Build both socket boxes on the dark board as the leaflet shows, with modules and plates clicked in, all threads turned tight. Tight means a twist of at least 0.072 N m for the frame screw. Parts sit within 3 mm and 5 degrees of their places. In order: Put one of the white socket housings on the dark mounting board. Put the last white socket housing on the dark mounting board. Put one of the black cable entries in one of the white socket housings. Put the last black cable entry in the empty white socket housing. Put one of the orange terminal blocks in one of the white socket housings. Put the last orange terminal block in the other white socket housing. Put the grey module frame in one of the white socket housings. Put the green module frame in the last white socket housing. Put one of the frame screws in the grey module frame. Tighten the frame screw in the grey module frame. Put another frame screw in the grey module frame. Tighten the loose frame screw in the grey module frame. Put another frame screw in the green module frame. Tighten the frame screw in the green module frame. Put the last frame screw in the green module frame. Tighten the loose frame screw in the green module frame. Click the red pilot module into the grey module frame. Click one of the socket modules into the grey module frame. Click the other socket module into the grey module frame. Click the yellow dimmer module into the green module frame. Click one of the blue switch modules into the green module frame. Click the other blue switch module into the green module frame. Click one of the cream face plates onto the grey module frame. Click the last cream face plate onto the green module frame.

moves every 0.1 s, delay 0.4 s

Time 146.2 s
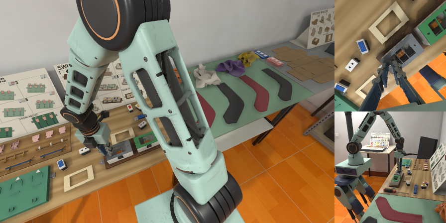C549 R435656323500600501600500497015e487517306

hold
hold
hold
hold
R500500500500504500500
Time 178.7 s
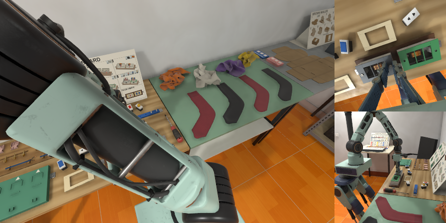C549 R456655333500600500594500534015e467519275

R500499500500444500500
R500499500500442500500
R500500500500441500500
R500500500500442500500
R500500500500442500500
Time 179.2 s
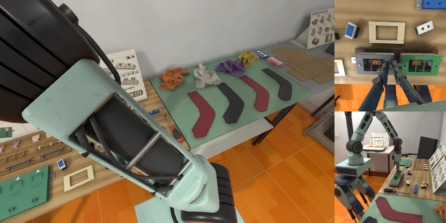C549 R456655332500600500569500572015e470517278

R500500500500442500500
R500499500500442500500
R500500500500442500500
R500500500500442500500
R500500500500442500500
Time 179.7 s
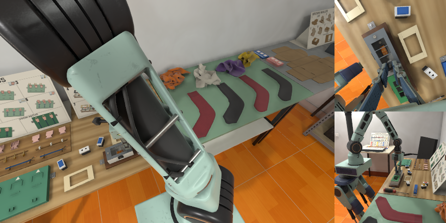C549 R456655333500600500468500595015e478514286

R500500500500442500500
R500500500500443500500
R500500500500442500500
R501500500500442499500
R501500500500442499500
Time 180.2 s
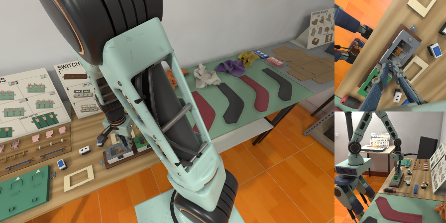C549 R456655333500600500400500504015e486512294

R500500500500442500500
R500500500499442500500
R500500500499442500500
R500500500500442500500
R500500500500442500500
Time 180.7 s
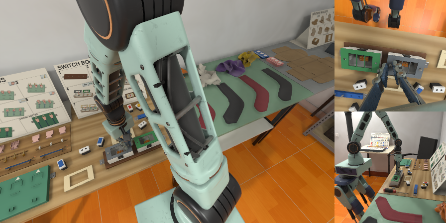C549 R456655333500600500451501413015e492512299

R500501500500442500500e508502509
R500501500500442500500
R500501499500442500500
R500500500500446500500
R500500500500466500500
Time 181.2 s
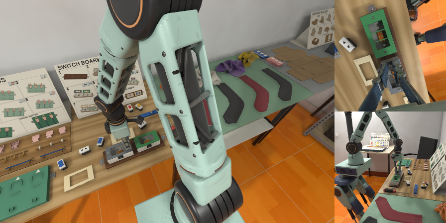C549 R456655333501600500545500411015e497513305

hold
hold
hold
R500500500500500500484
hold
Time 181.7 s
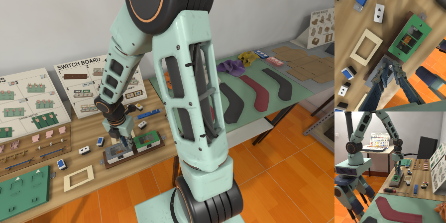C549 R456655333501600500597500475015e501514310

hold
hold
hold
hold
R500500500500513500500
R500500500500536500500
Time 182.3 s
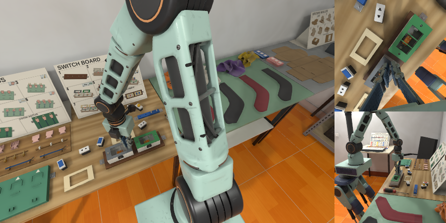C549 R456655332501600500597500475008e501514310

R500500500500553500500
R500500500500558500500
R500500500500558500500
R500500500500558500500
R500500500500558500500
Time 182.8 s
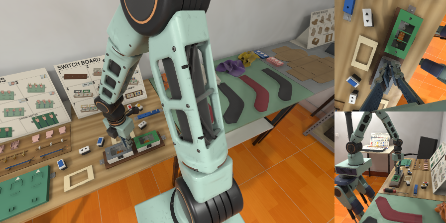C549 R456656332500600500582500443007e500514308

R500500500500558500500
R500500500500558500500
R500500500500559500500
R500500500500558500500
R500500500500558500500
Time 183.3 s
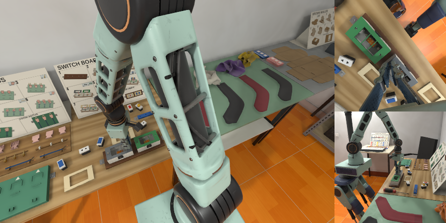C549 R456656332500600500487500401007e494512302

R500500500500558500500
R500500500500558500500
R500500500500558500500
R500500500500557500500
R500500500500557500500
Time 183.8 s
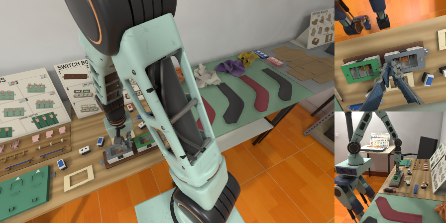C549 R456656332500600500403500476007e487512295

R500500500500559500500
R500500500500558500500
R500500501500558500500
R500500501500558499500e484505484
R500500501500558499500
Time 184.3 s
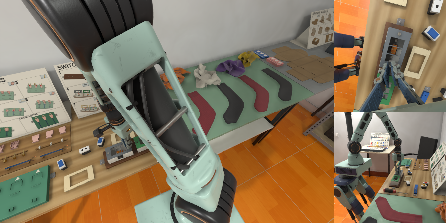C549 R456656332500600500434500575007e481513289

R500500500501558500500
R500500500501559500500
R500500500500559500500
R500501500500559499500
R500501501500546499500e481511483
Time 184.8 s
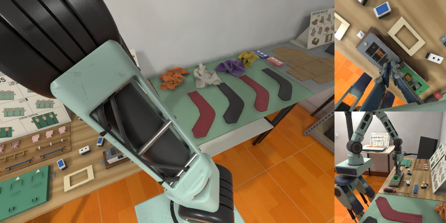C549 R456655333500600499525501597007e475515283

R500500500500522500500
hold
R500500500
hold
R500500500500500500510
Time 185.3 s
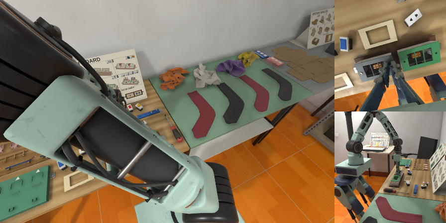C549 R456655333500600500594500535007e466520275

R500500500500500500508
hold
hold
R500497500e498501494
R500490500e498500488
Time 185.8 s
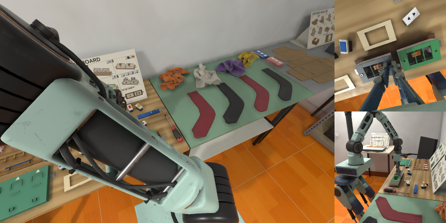C549 R456655333500600500594500534014e466520275

R502487504500493500500e501498492
R504490511500482500500
R507494519500469500503
R509497526500457500500
R511499531500449500500
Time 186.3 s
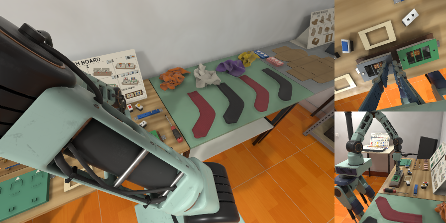C549 R456653333500600500594500535015e466520272

R512500533500445500500
R512499533500444500500
R512499534501444500500
R512500533501445501500
R512500533500445501500
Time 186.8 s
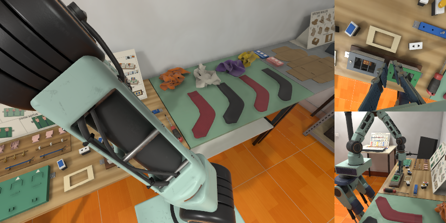C549 R461650345500600499547500588018e470518282

R512500533500444500500
R512500533500444500500
R512500532501445500500
R513500533501444500500
R512500533500444500500
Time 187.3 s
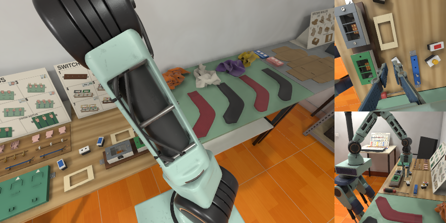C549 R467650363500600499447501585018e478519300

R512500533500445501500
R512506531500448501500e515512526
R511516528500453500500
R507524520501465500500
R504527512501480500500
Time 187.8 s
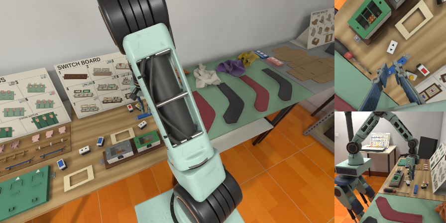C549 R474650381501600499400501496018e488522315

R501520504
R499509501501498500500
R500502499
hold
R500500500
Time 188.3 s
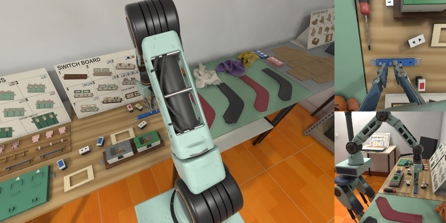C549 R478661392501600499422500437018e493531328

R500503500
R500510500
R500512500
hold
R500500500500500500481
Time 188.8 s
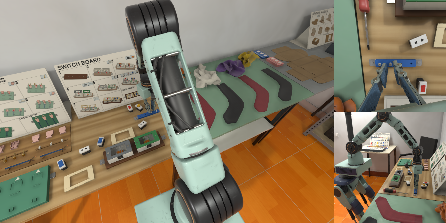C549 R478662392501600500423501436018e493532329

hold
hold
hold
hold
hold
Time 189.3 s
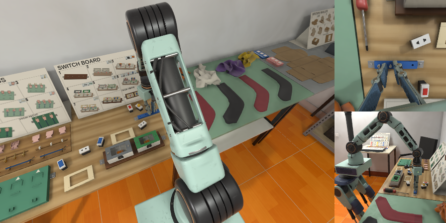C549 R478665392501600500423500437016e493534331

R500494500
R500482499500499500500
R499469495500492500500
R498461489500481500500
R496466482499467500500
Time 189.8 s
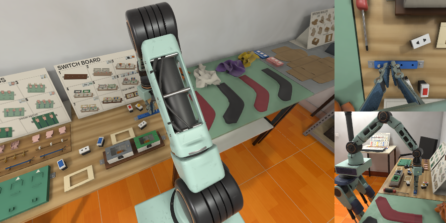C549 R478664392501600500423501437007e493533330

R494480475499454500500
R494493470499447500500
R494498469500444500500
R493500470500444500500
R493500470499444500500
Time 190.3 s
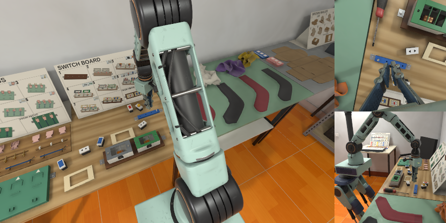C549 R477649386500600500451500413007e497524323

R493500469499444500500
R494500470500444500500
R493500469500443500500
R493500469499444500500
R493500470499444500500
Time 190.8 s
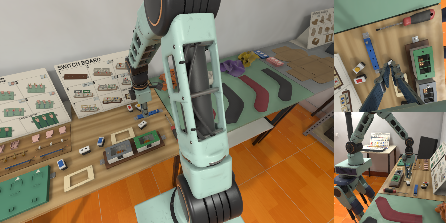C549 R473648370500600500551500414007e505517316

R494500470499444500500e507495492
R494501470500444500500
R493500469500444500500
R494501472499448500500e515500504
R495504476499456500500e522507515
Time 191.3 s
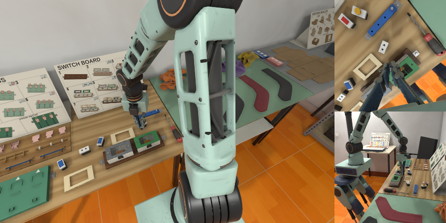C549 R469648353500600500600500503007e511513312

R497507484499469500500e520510519
R498510491499484500500e510510517
R498510496499494500500e503507513
Re501503506
hold
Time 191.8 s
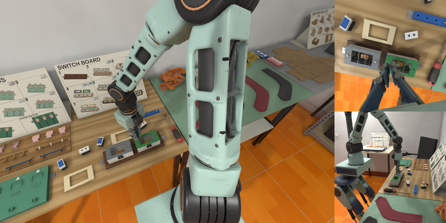C549 R466649338501600500554499584007e519514314

hold
R500501500
R500503501e503503505
R500504501e505505508
R501506500e504505508
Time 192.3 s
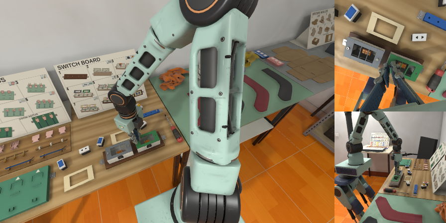C549 R466652337500600499549500587007e520516317

R500507499e500504506
R499507500501500500500e498503504
R500504500e498501502
hold
hold
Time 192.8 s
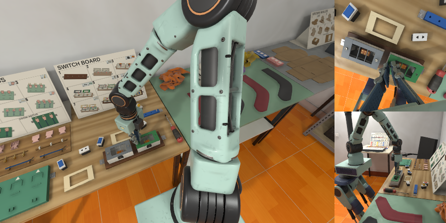C549 R466654337500600499549500587007e521518320

hold
R500502500500524500500
R500502500500549500500
R500502500500559500500
R500502500500560500500
R500502500500560500500
